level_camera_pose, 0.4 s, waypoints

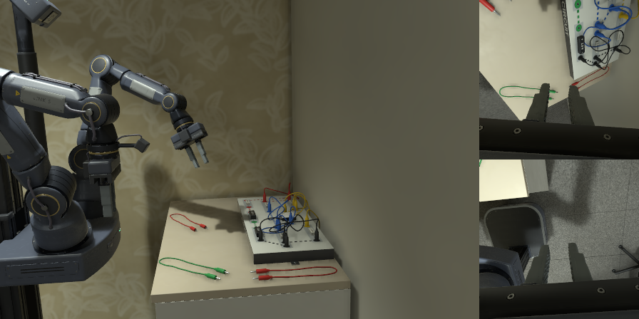R -304 306 992, 0 100 0, 8 0 -100, 25. L -139 307 1484, 39 86 -33, 87 -46 -16, 25. Base. Camera 1371, -1 20 98, 100 3 0
R424576498500600500508500400025 L465577621539586467587454484025 B500500500

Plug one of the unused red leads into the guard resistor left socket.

L456595634538579452592468521025
